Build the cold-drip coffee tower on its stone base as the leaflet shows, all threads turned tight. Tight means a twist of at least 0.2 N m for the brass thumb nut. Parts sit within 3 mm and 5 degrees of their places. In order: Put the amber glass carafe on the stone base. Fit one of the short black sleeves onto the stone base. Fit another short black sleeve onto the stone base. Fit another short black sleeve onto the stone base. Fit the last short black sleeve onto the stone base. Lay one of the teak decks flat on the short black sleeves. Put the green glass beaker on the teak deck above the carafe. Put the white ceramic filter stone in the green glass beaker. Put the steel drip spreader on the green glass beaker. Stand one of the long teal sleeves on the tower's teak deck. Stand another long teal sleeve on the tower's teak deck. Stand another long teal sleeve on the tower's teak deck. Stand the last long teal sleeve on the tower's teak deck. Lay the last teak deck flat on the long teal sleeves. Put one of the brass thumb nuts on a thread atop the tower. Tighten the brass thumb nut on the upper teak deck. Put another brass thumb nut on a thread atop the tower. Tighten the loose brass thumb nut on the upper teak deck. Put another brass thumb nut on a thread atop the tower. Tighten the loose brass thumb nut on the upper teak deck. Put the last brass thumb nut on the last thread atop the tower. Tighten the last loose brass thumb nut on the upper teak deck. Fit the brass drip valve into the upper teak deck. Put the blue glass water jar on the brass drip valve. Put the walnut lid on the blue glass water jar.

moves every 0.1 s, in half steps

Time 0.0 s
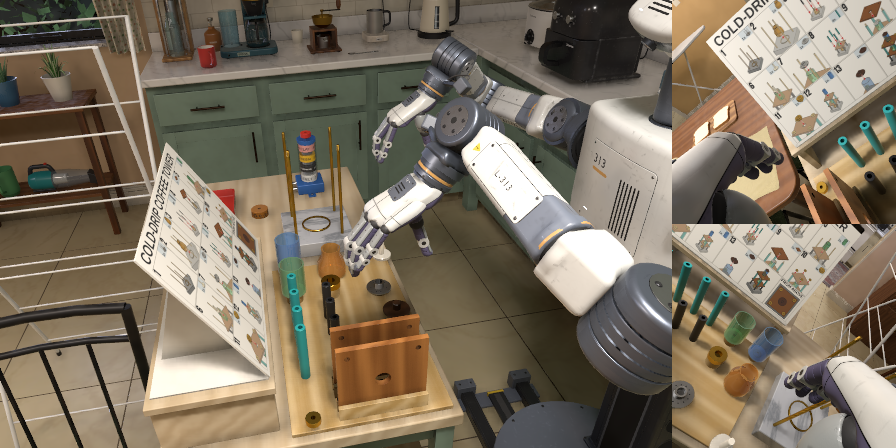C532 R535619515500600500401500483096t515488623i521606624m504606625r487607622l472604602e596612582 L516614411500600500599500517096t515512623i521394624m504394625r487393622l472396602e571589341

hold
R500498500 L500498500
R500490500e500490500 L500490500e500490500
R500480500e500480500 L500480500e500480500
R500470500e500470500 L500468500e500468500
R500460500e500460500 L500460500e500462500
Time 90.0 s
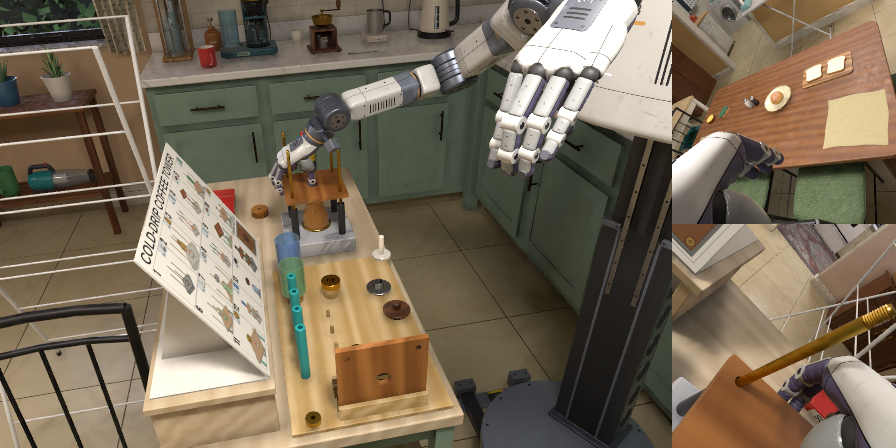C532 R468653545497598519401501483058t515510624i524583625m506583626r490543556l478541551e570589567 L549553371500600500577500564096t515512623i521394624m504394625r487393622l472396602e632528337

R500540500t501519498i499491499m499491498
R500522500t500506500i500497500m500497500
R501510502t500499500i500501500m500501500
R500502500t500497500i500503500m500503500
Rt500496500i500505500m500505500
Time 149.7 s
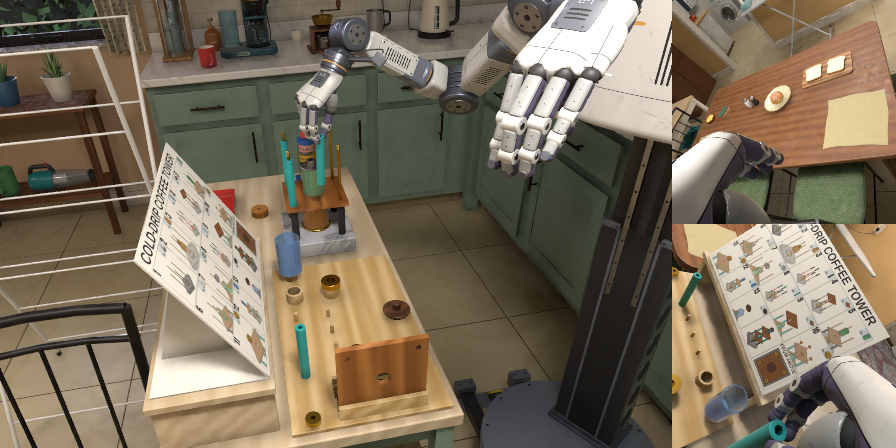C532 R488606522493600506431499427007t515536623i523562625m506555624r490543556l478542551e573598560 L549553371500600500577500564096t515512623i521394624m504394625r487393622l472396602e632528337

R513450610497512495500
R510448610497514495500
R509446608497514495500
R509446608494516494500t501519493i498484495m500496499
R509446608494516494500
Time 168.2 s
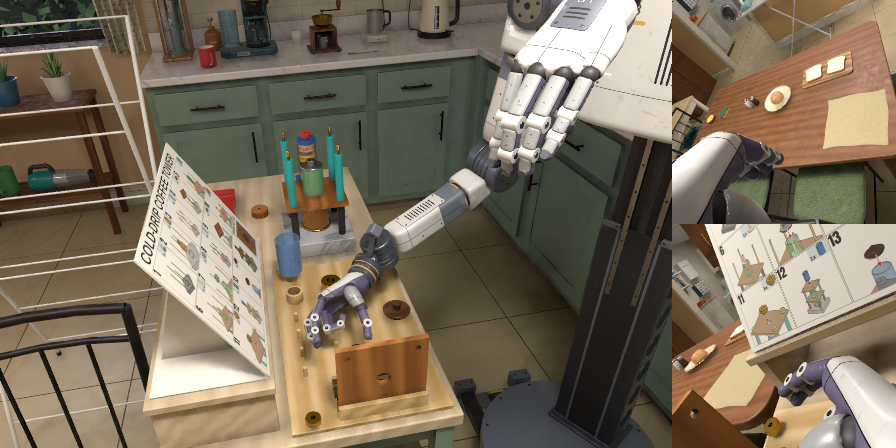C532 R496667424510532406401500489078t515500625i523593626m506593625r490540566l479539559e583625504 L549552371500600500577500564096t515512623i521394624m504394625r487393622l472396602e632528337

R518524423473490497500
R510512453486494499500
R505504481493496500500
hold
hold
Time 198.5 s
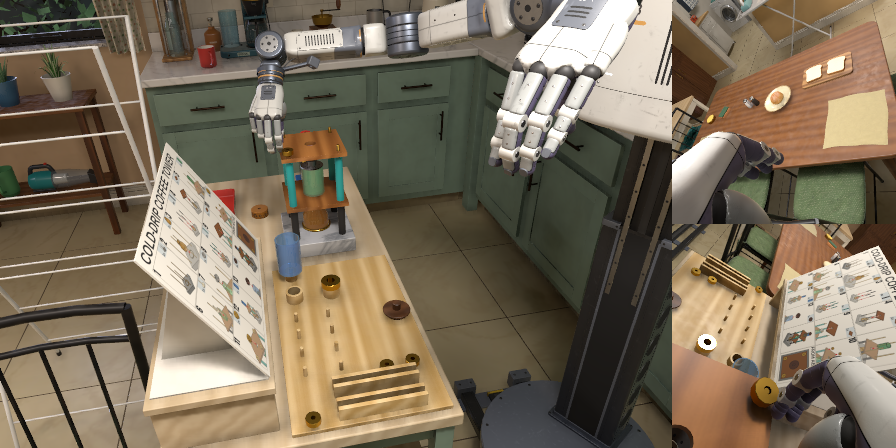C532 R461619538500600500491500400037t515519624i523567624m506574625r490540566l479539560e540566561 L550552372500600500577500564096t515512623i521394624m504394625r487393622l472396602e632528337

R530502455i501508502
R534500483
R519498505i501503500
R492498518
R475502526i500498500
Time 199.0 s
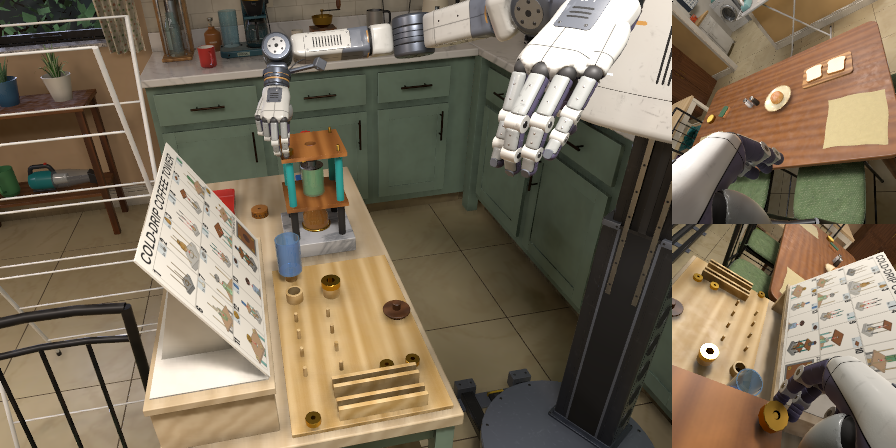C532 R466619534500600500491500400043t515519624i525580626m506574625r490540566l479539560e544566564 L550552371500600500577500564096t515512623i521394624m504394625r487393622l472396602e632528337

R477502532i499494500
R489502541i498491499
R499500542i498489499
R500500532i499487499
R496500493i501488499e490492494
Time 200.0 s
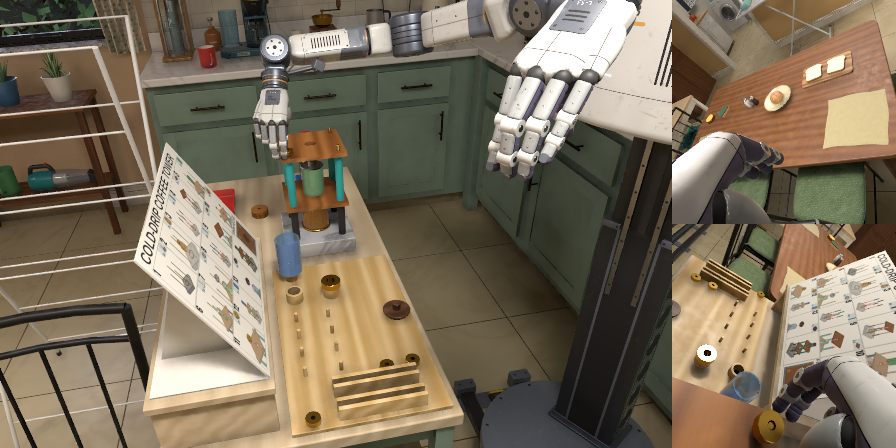C532 R465619531500600501491501400040t515519624i523574625m506574625r490540566l479539560e543566564 L549553371500600500577500564096t515512623i521394624m504394625r487393622l472396602e632528337

R525498495
hold
hold
hold
Rt500505500i500495500m500495500
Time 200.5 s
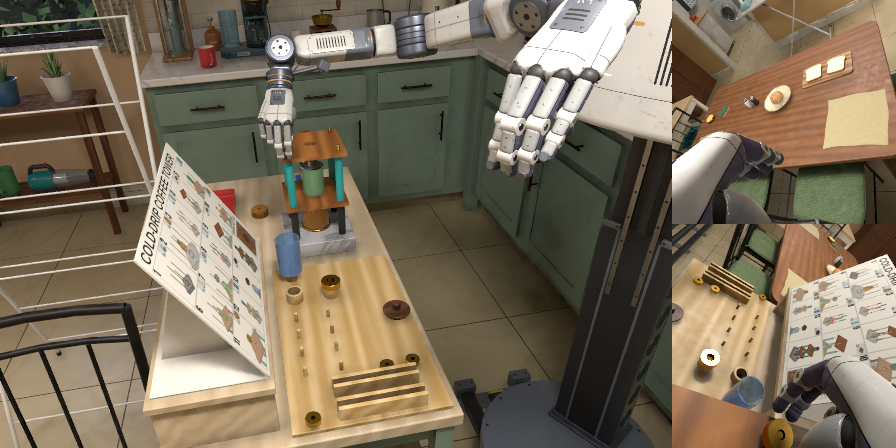C532 R468619530500600500491500400040t515519624i523574626m506574625r490540566l479539560e546567566 L549553371500600500577500564096t515512623i521394624m504394625r487393622l472396602e632528337

hold
Rt500505500i500494500m500495500
R500500500t500504500i500494500m500495500
Rt500504500i500494500m500495500
Rt500504500i500494500m500495500
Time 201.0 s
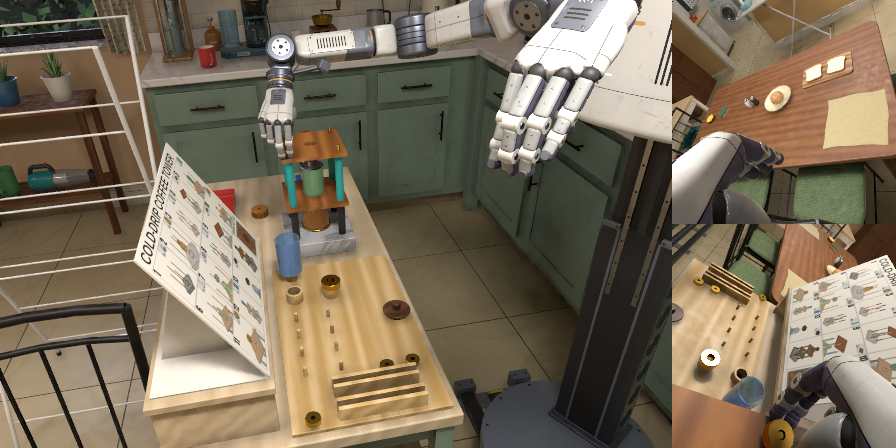C532 R468619530500600500491500400024t515527624i523565626m506566625r490540566l479539560e546567566 L549553371500600500577500564096t515512623i521394624m504394625r487393622l472396602e632528337

Rt500504500i500494500m500495500
Rt501505499i500496499m500498499
Rt502518494i499491496m500492496r500500498l500500498
Rt503531488i498485494m499486493r500500497
Rt504533486i497483494m499484493l500500497
Rt504533486i497482493m499484493r500500497
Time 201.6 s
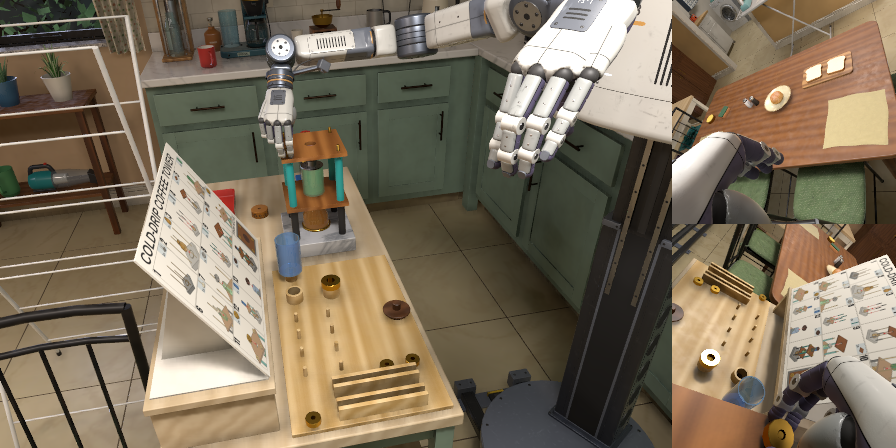C532 R468619530500600500491500400019t515530624i524563625m506564625r490540563l479539558e546567566 L549553371500600500577500564096t515512623i521394624m504394625r487393622l472396602e632528337

Rr500500497l501501498
Ri497481493l501501498
Rr500500497l500501498
R500498500500504500500
R500500500500520500500r499501497l500500498
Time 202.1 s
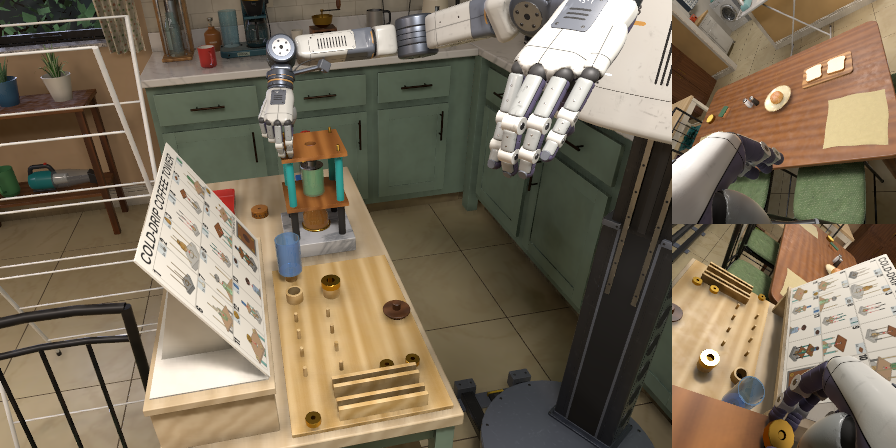C532 R468619530500600500489500401019t515530624i523563625m506564625r491540559l479541554e546567566 L549553371500600500577500564096t515512623i521394624m504394625r487393622l472396602e632528337

R499498498500538500500e532514516
R500498500500548500500t503532486i498482493l500501498
R498498501500552500500
R497498499500552500500i498484494m500483493r500501499l500501498
R497498499500552500500
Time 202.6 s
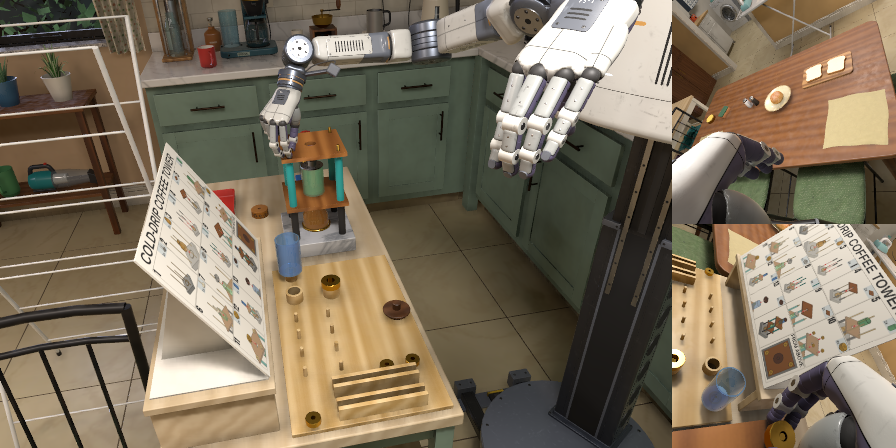C532 R468619530501600500455500411017t514530624i524560625m506564625r490541557l478542552e555572569 L549553371500600500577500564096t515512623i521394624m504394625r487393622l472396602e632528337

R498498501501552502500
R498498501501552502500t507532486i496486494r500502499e534506515
R497498502501554502500
R497498502500554500500m497482491
R497498502500552500500
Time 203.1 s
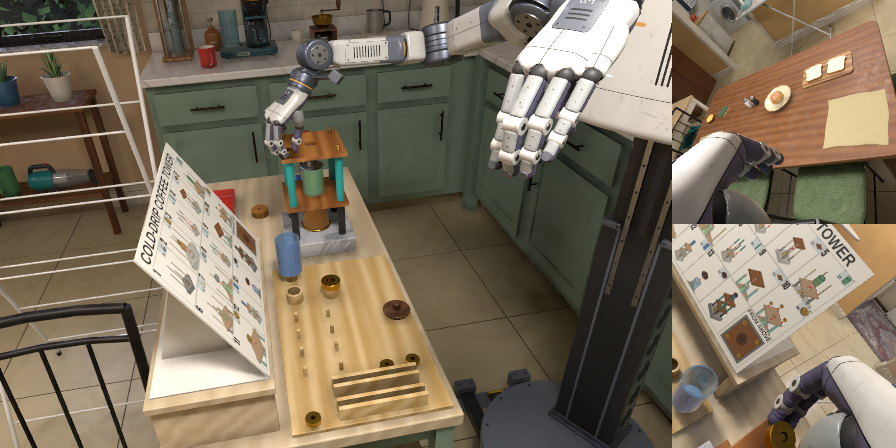C532 R468619529500600500419500441017t512530624i523560625m506564625r490543556l478542551e563574572 L549553371500600500577500564096t515512623i521394624m504394625r487393622l472396602e632528337

R498498504500552500500
R498498504500552500500
R498498504500552500500
R498498504501540502500
R499498505501528502500t509532486
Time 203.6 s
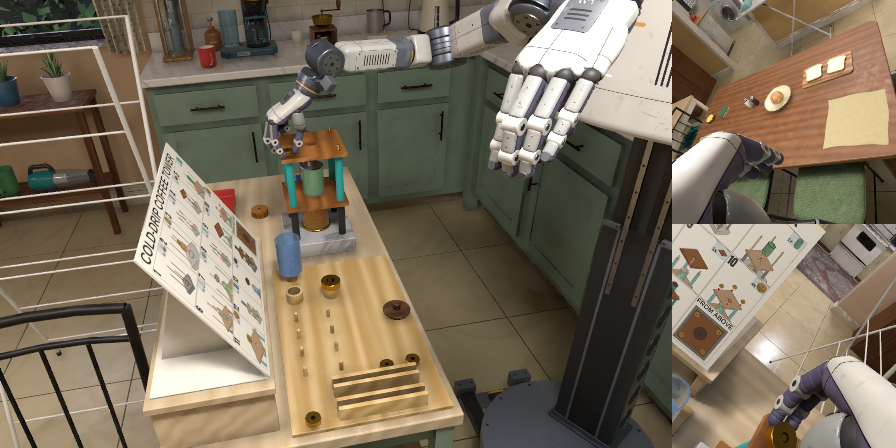C532 R468619529500600500403500475017t512530623i523560625m505565625r490543556l478542551e565576573 L549553371500600500577500564096t515512623i521394624m504394625r487393622l472396602e632528337

R499498505500522500500
R499498505500520500500e497496499
R499498505502520499500
R500498507502518499500
R500498507502518499500
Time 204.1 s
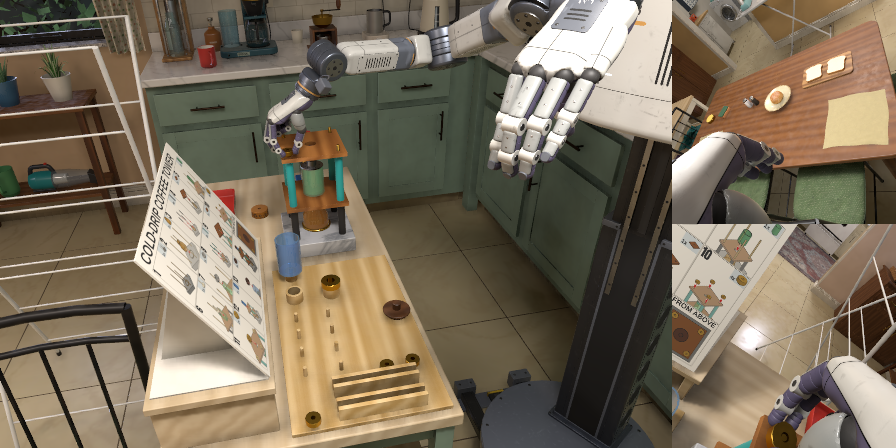C532 R468619529500600500401500490017t512531623i523560625m505565625r490543556l478542551e565576572 L549553371500600500577500564096t515512623i521394624m504394625r487393622l472396602e632528337

R500498507500520500500
R500498507500520500500
R500498507500520500500t510532486m500481491
R500498507502520499500
R500498507502520499500
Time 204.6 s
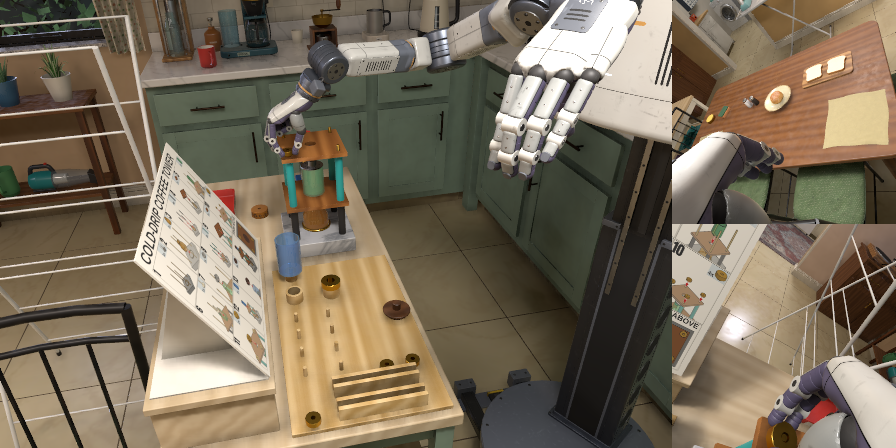C532 R468619529500600499400500505017t512530623i523559624m505565625r490543556l478542551e564577571 L549553371500600500577500564096t515512623i521394624m504394625r487393622l472396602e632528337

R500498507502520499500
R501500502500498500500
hold
hold
hold
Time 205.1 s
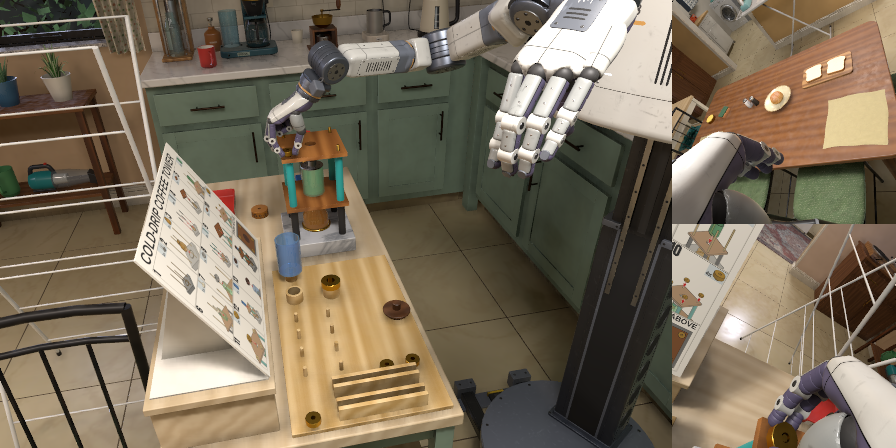C532 R468619528499600499400499505017t513531624i523559624m504565625r490543556l478542551e564578571 L549553371500600500577500564096t515512623i521394624m504394625r487393622l472396602e632528337

hold
hold
R502498508502512499500
R502498511502524499500t510532486
R502498511502530499500
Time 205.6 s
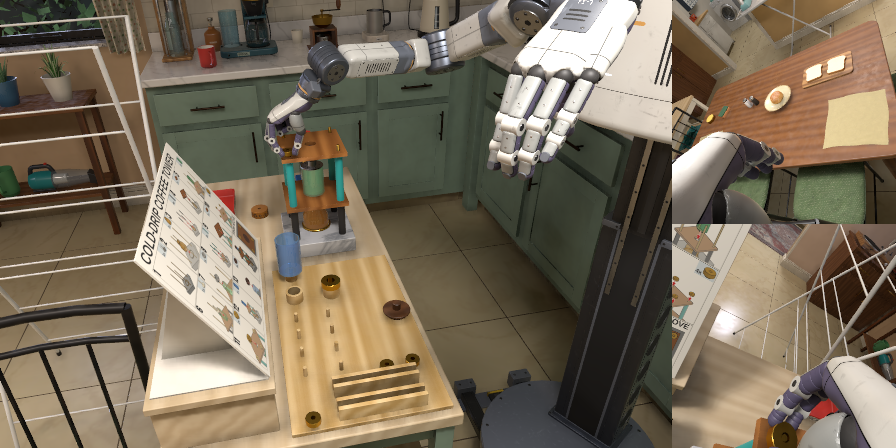C532 R468619529500600500401500513017t513530624i523559624m504565625r490543556l478542551e563578570 L549553371500600500577500564096t515512623i521394624m504394625r487393622l472396602e632528337

R502498511502532499500
R501500502500492500500
hold
Ri498488496m501480491
R502500503
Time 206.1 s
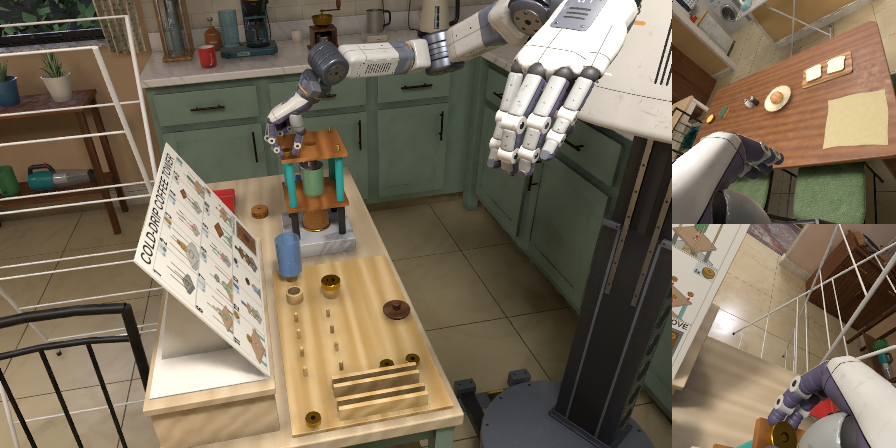C532 R468619529499600499401500511017t515531624i523560625m506565625r490543556l478542551e563578570 L549552371500600500577500564096t515512623i521394624m504394625r487393622l472396602e632528337

hold
R502498503500506500500i498486494
R503498505502516499500
R502498508502524499500
R501498506502528499500
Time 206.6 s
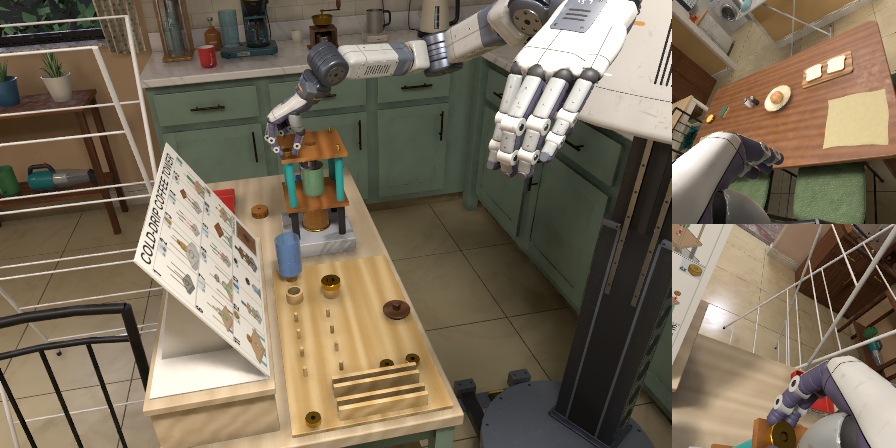C532 R468619529500600500402500519017t515531624i524560625m508565625r490543556l478542551e562579570 L549553371500600500577500564096t515512623i521394624m504394625r487393622l472396602e632528337

R501498506500530500500e484494496
R501498506500530500500
R502498508502528499500
R502498508502522499500t512532486i497488495m497478489
R502500503500492500500
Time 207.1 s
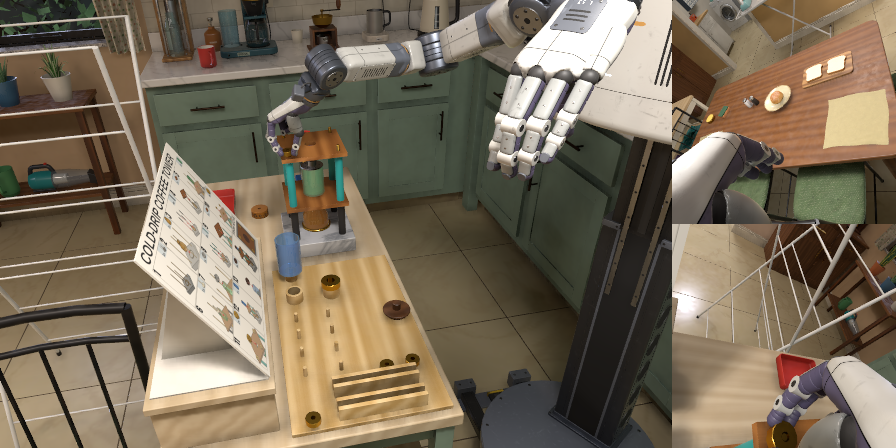C532 R467619528500600500408500539017t512531623i523559624m507566626r490543556l478542551e559578568 L549553371500600500577500564096t515512623i521394624m504394625r487393622l472396602e632528337

hold
hold
hold
R502500503500504500500
R502498503500494500500t507519494i499493498m500488495
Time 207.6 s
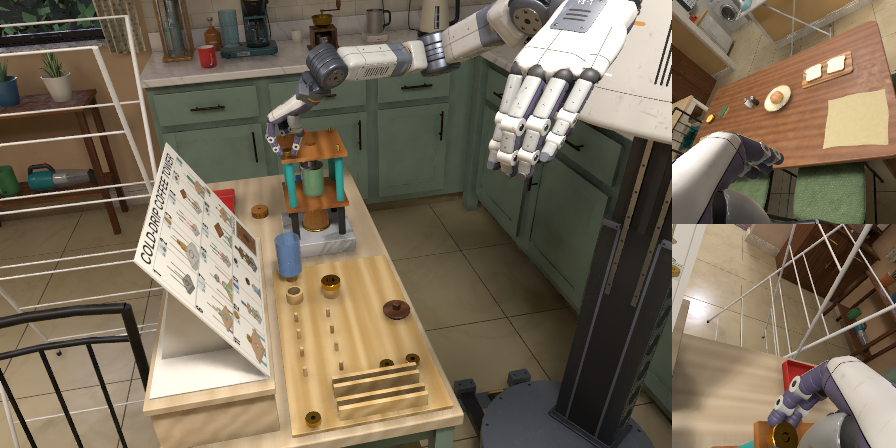C532 R467619528499600500405499532017t513531624i523559624m506566625r490543556l478542551e560578569 L549553371500600500577500564096t515512623i521394624m504394625r487393622l472396602e632528337

R500498500500472500500t501502500i500499500m500499500
R498498497500464500500t500498500i500502500m500502500
R498498497500474500500t500496500i500504500m500504500
Rt500494500i500508500m500507500r500499502l500499501
Rt501494500i500508500m500504500r500498504l500498504
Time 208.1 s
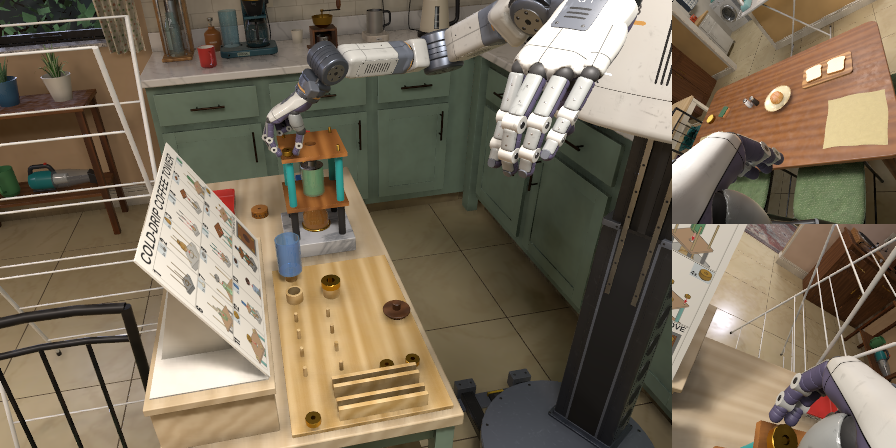C532 R467619528499600500401499513029t513525624i523566625m506571626r490543557l478541551e562578570 L549553371500600500577500564096t515512623i521394624m504394625r487393622l472396602e632528337

Rt501497500m500500499r500496505l501498506
Rt501499500m500498499r500498506l500500504
Ri501501501m500499500r500500504l500500502
R502496499r500501503l500500502
R500486493i500501500r500500502
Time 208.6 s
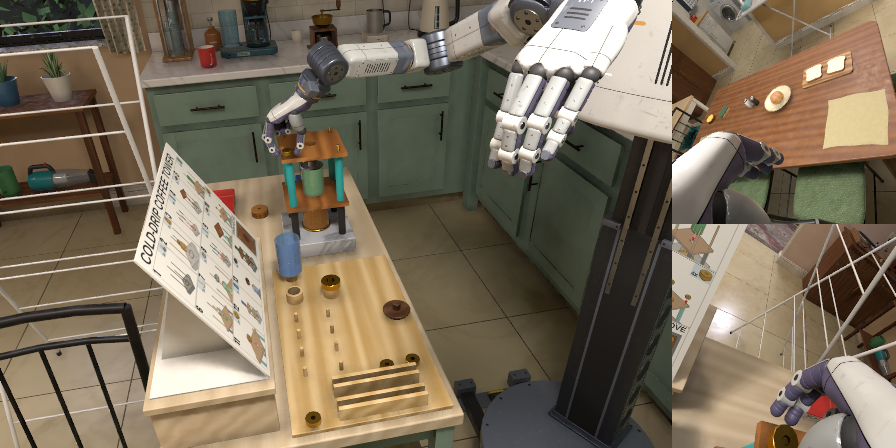C532 R467619528499600500401499514033t514523624i524570626m506571625r490541563l478540557e562578570 L549553371500600500577500564096t515512623i521394624m504394625r487393622l472396602e632528337

R500488472502496499500t501498500i500503500m500502500r500500502e484486500
R500506440502492499500r500500502l501500502e469480495
R503530408502488499500
R502542391503484501500
R504546382503482501500l500499501
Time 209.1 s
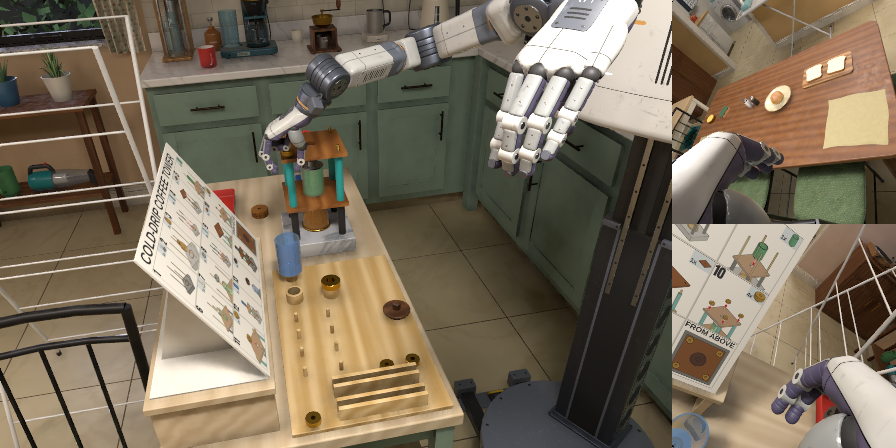C532 R468623509500600502400500505037t515521624i524573626m506573625r490540566l479540559e554574567 L549553371500600500577500564096t515512623i521394624m504394625r487393622l472396602e632527337

R505546384503482501500
R507546383502482499500
R508546385502482499500
R509546379500480500500
R509546379500480500500
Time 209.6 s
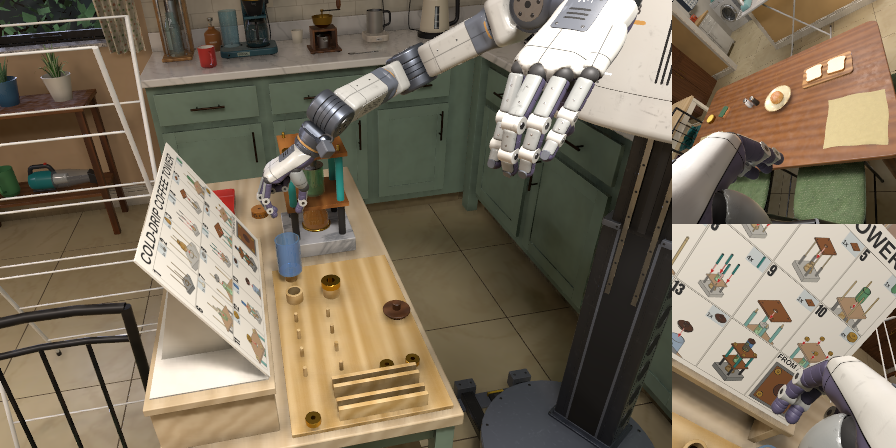C532 R469634481499600503401500489037t515521624i524573626m506573625r490540566l479539560e542583553 L549553371500600500577500564096t515512623i521394624m504394625r487393622l472396602e632527337

R511544378500480500500
R512542380500480500500
R514542379500480500500
R513540382498480501500
R514540384498480501500
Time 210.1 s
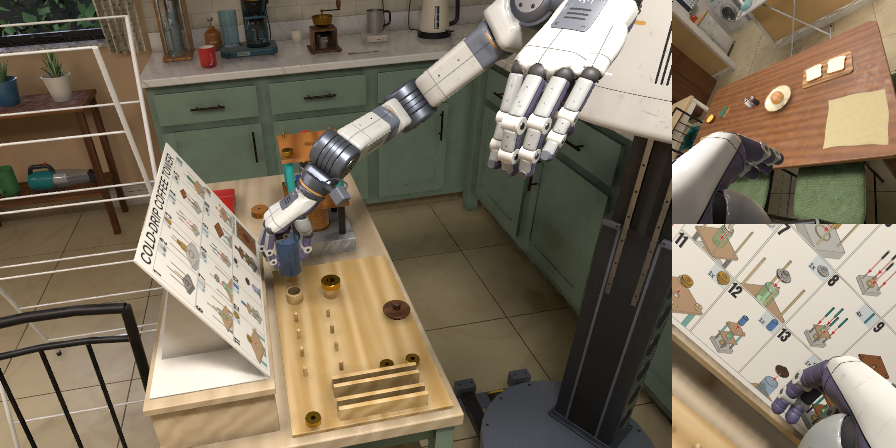C532 R472644452499600503404500473037t515521624i524573626m506573625r490540566l479539560e539597532 L549553371500600500577500564096t515512623i521394624m504394625r487393622l472396602e632527337

R515540381497482499500
R516538380499482498500
R516536380498482501500
R520534382498484501500
R522534381497486499500
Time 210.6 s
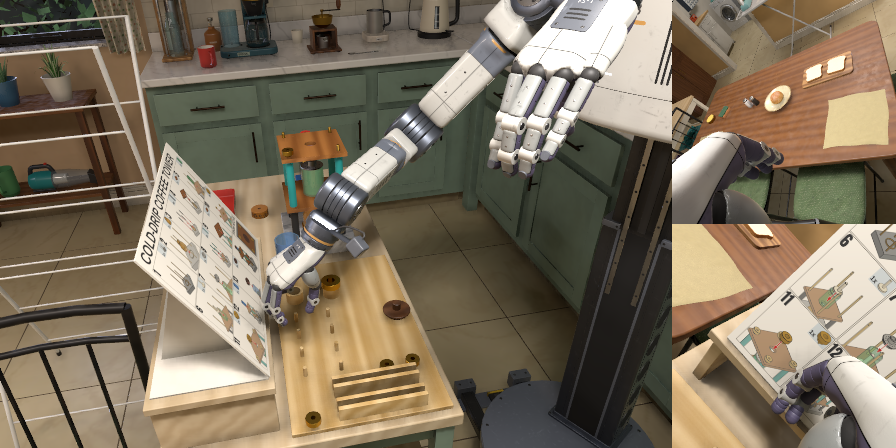C532 R476654423499600502409500459037t515521624i524573626m506573625r490540566l479539560e538604508 L549553371500600500577500564096t515512623i521394624m504394625r487393622l472396602e632527337

R522530381497486499500
R525530379497486499500e503500401
R526528393497490499500e505496412
R524526417497492499500
R516540447
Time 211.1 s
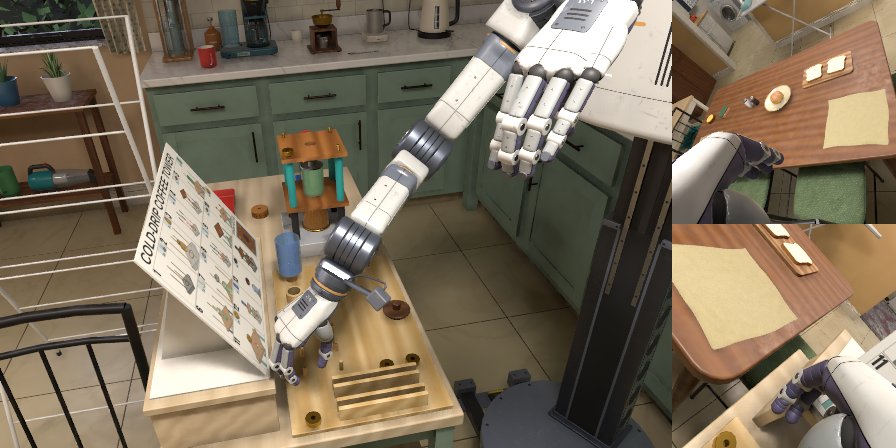C532 R482661397500600501413500450037t515521624i524573626m506573625r490540566l479539560e539604486 L549553371500600500577500564096t515512623i521394624m504394625r487393622l472396602e632528337

R508570474
R503592494
R501592502
R499572503
R498538501
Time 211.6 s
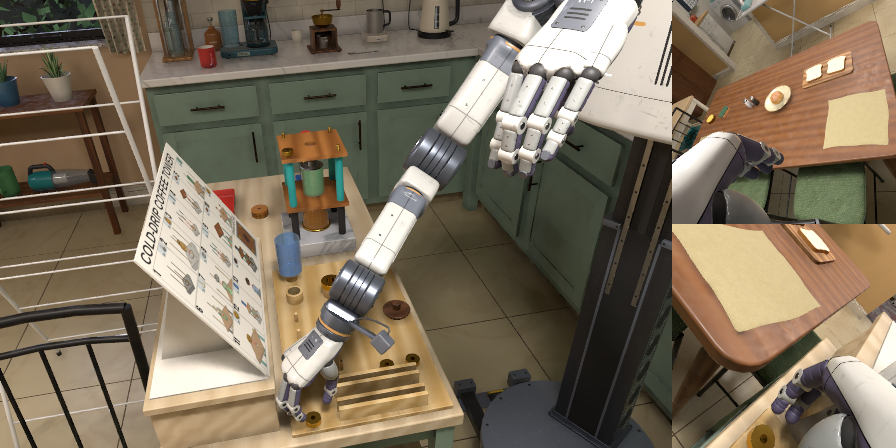C532 R483680396500600500413501450037t515521624i524573626m506573625r490540566l479539560e544605477 L549553371500600500577500564096t515512623i521394624m504394625r487393622l472396602e632528337

hold
hold
hold
R498514501
R498528501t500504500i500494500m500495500
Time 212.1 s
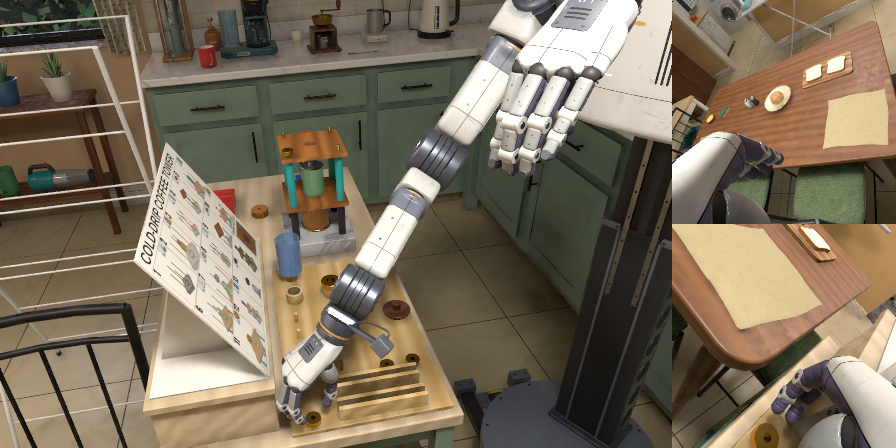C532 R483681396500600500413500450037t515521624i524573626m506573625r490540566l479539560e544605476 L549552371500600500577500564096t515512623i521394624m504394625r487393622l472396602e632528337

R498536501
R500532500i500494500m500495500
R500522500t500503500i500494500m500495500
Rt500503500i500494500m500495500
Ri500494500m500495500
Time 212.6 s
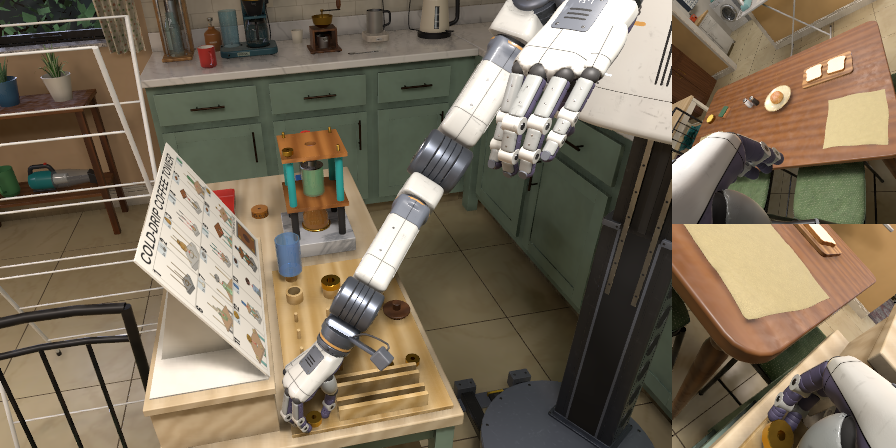C532 R483687396500600500413500450023t515526624i524563626m506564625r490540566l479539560e545604471 L549553371500600500577500564096t515512623i521394624m504394625r487393622l472396602e632528337

Rt500499500i500499499m500495500
Rt500501500i499498499m500499500
Rt500507499i499496499m500498499r500500499l500500499
Rt501513497i499494499m500497498r500500497l501500497
R500484500t501511497
